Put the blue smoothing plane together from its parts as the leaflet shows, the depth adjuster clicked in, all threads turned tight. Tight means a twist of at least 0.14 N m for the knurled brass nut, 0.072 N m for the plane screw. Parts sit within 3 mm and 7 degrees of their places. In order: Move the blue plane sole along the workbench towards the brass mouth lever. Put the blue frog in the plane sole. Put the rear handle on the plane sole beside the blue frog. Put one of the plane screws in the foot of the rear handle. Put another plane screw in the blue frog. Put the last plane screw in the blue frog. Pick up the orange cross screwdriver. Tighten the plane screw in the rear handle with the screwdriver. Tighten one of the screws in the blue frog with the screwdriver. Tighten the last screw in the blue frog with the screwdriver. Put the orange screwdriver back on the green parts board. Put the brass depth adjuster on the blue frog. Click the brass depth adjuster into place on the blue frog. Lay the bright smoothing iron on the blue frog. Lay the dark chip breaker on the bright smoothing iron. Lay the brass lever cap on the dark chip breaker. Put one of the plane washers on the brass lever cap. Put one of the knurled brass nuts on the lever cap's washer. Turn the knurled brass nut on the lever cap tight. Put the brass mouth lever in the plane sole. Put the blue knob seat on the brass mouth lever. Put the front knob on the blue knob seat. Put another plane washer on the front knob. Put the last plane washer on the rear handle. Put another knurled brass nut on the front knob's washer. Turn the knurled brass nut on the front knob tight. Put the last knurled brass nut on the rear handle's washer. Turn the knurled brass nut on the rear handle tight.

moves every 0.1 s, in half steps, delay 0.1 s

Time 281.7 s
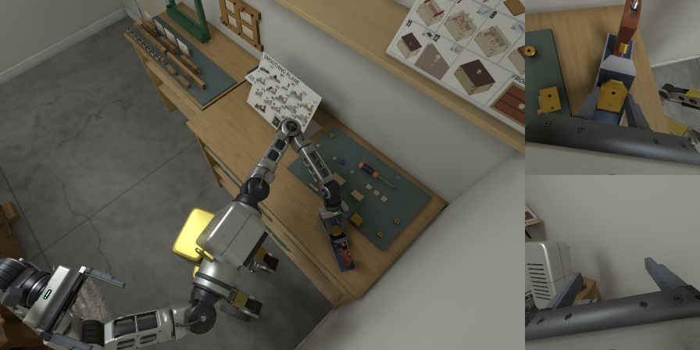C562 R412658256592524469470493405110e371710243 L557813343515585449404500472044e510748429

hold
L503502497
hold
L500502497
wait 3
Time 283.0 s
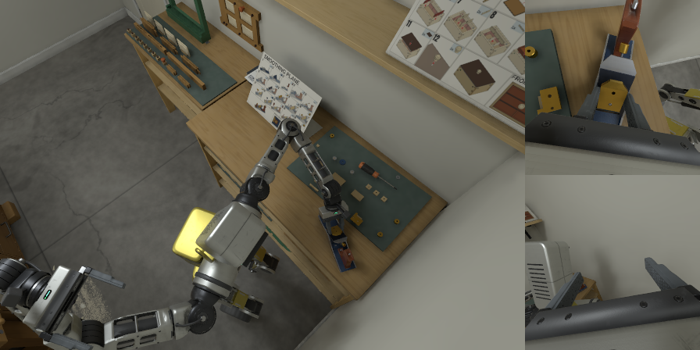C562 R412658256592524469470493405110e371710243 L557813343515584448404500473044e510748429

L497502497
L497500495
L500500494
hold
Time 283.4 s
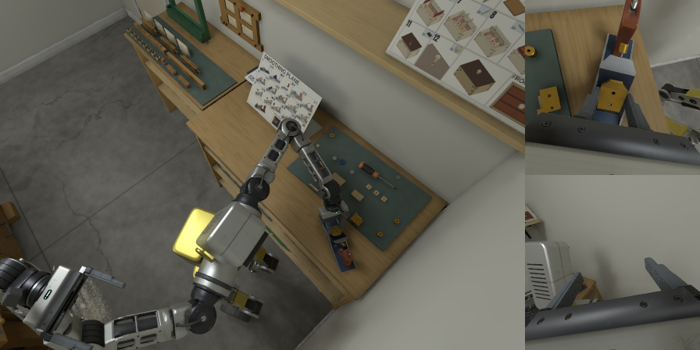C562 R412658256592524469470493405110e371710243 L557813343515585449404500472044e510748429

L504500495497500500500
L505500497
hold
L500500503
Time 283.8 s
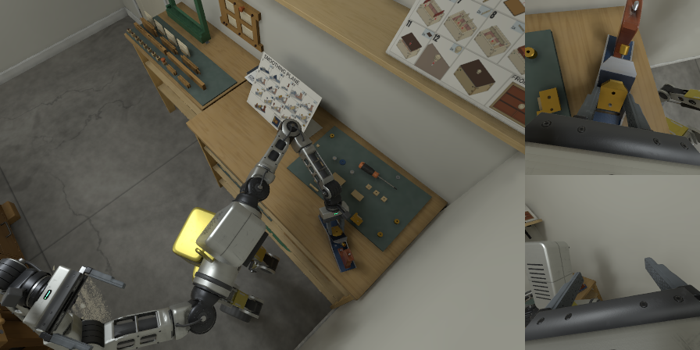C562 R412658256592524469470493405110e371710243 L558813343514584448404500473044e511748429

L500500503
L499500502
L498500499
hold
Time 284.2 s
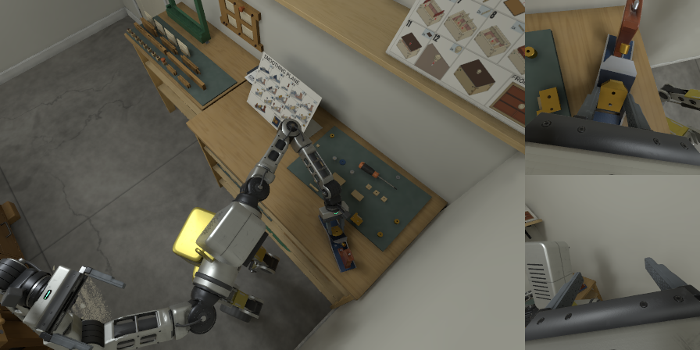C562 R412658256592524469470493405110e371710243 L557813343515584448404500472044e510748429

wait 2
L500500500
L501502498
L501504496
L500506494
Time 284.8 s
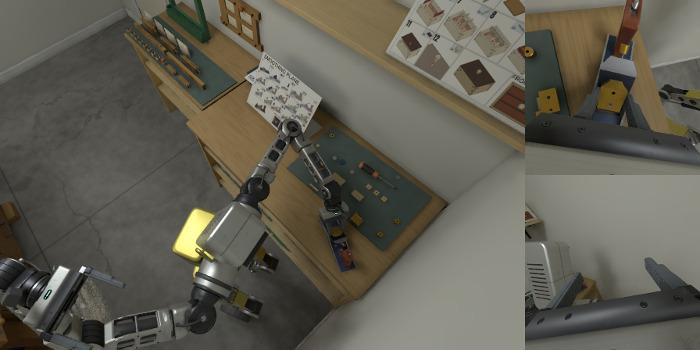C562 R412658256592524469470493405110e371710243 L558814342515584448404500473044e511748429

L500506494
L501504496
hold
hold
